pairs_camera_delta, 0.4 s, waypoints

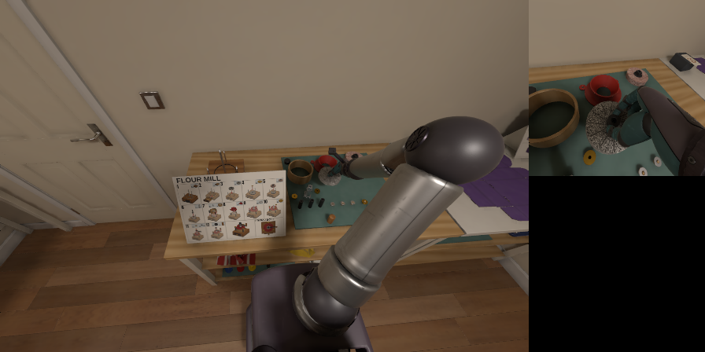R 322 -14 843, -29 43 86, 63 -59 50, 9, tips 17 31 124, 17 65 125, 6 45 62, -10 43 56, -22 41 51. Base. Camera 758, 0 -65 -76

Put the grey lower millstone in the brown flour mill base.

position x=-101 y=-44 z=-38 rotation rx=-0.1 ry=-7.7 rz=-9.2 grip=-9 thumb thumb_x=+5 thumb_y=+26 thumb_z=-10 index index_x=+2 index_y=-25 index_z=-10 middle middle_x=+0 middle_y=+0 middle_z=+0 ring ring_x=+1 ring_y=-1 ring_z=+0 little little_x=+1 little_y=+0 little_z=+0 | base forward=+0 left=-1 turn_left=+0.0
